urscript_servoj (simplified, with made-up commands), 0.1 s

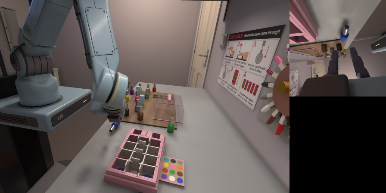R joints 19 42 -7 118 26 66 0, 446 -67 85, -12 62 -78, -99 -17 1, 27. Torso joints 495. Base. Camera 604 -494 342, -14 92 -36, 98 18 6
servoj([0.3314, 0.7311, -0.1266, 2.0544, 0.4577, 1.1511, 0.0011])
rq_move(159)
set_torso([0.495])
set_base([0.000, 0.000, 0.0000])

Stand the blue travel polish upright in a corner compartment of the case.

servoj([0.3896, 0.7442, -0.0961, 2.1365, 0.6070, 1.1160, -0.0502])
